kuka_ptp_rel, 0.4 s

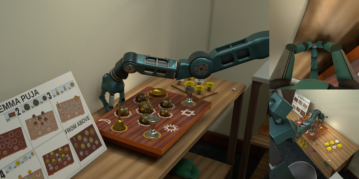R joints -28 59 38 -23 -59 -146, 675 274 16, 8 0 -100, -100 1 -8, 13, tips 0 -15 152, 13 8 152, -13 7 152. Torso joints 511. Base. Camera -166 1531 763, 46 -79 -40, -86 -51 3

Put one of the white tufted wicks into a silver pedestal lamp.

PTP_REL {A1 0.82, A2 0.65, A3 -0.63, A4 2.89, A5 -3.16, A6 -2.18}
GRIP(9.9)
